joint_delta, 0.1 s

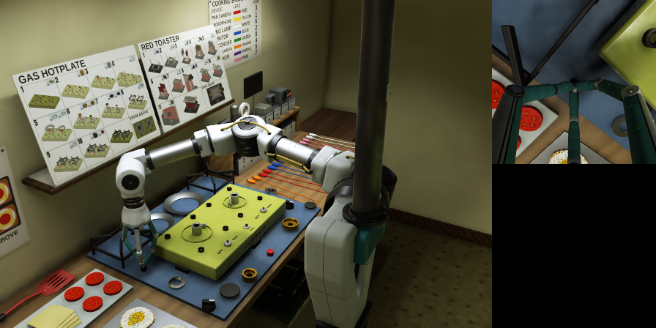R joints 100 13 -110 61 -75 78 33, 640 8 45, 0 0 -100, -98 -21 0, 3, tips 0 -8 199, 8 5 199, -6 3 199. Torso joints 340. Base. Camera -216 776 914, 48 -76 -44, -85 -53 -1

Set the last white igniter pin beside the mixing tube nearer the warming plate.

R531510513511513531497497t500504499i495497498m506496497 B500500500
